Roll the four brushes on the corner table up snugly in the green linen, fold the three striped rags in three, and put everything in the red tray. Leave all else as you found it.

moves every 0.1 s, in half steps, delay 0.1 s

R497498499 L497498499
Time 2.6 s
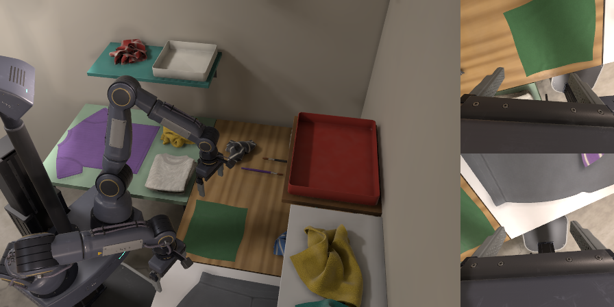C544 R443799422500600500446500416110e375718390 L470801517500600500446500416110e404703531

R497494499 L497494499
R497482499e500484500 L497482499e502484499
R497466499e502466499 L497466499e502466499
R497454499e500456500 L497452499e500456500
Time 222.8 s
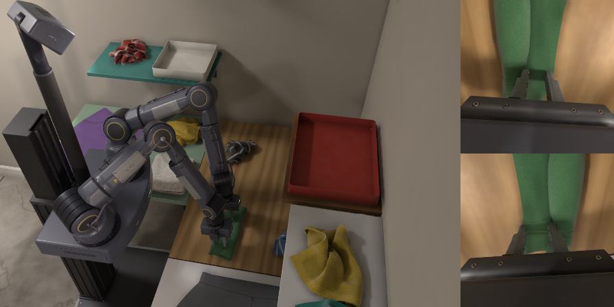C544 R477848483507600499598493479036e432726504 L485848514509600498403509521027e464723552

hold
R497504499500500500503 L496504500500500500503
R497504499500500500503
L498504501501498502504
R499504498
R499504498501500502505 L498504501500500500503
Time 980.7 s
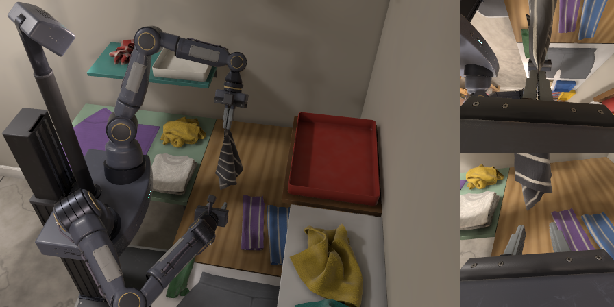C544 R477808501519545587598500479041e419782387 L485749539483582445596500471002e419686584

hold
hold
hold
hold
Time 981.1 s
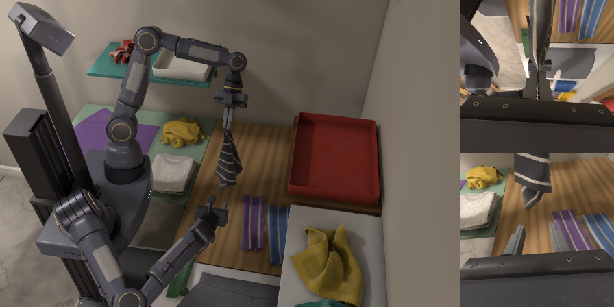C544 R477808501519545587598500479041e419782387 L485749539483582445596500471002e419686584

hold
hold
hold
hold
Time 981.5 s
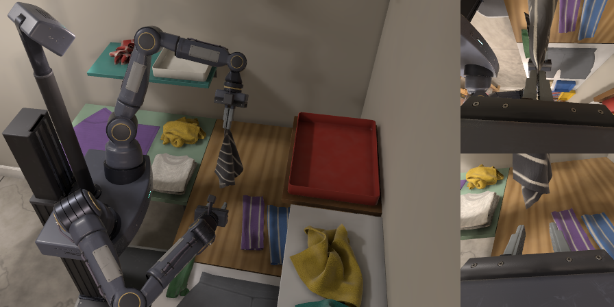C544 R477808501519545587598500479041e419782387 L485749539483582445596500471002e419686584

hold
hold
hold
hold
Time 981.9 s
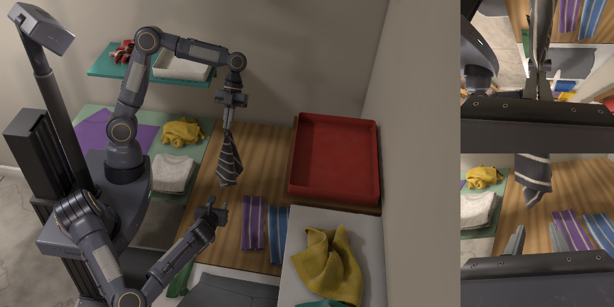C544 R477808501519545587598500479041e419782387 L485749539483582445596500471002e419686584

hold
hold
hold
hold
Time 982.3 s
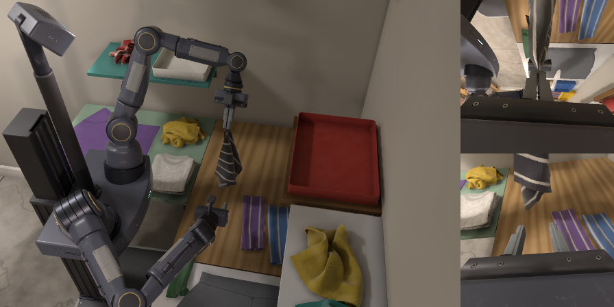C544 R477808501519545587598500479041e419782387 L485749539483582445596500471002e419686584

hold
hold
hold
hold
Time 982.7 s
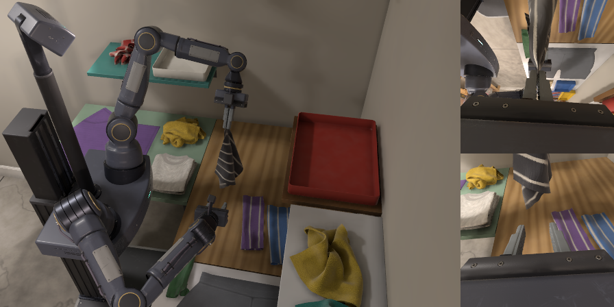C544 R477808501519545587598500479041e419782387 L485749539483582445596500471002e419686584

hold
hold
hold
hold
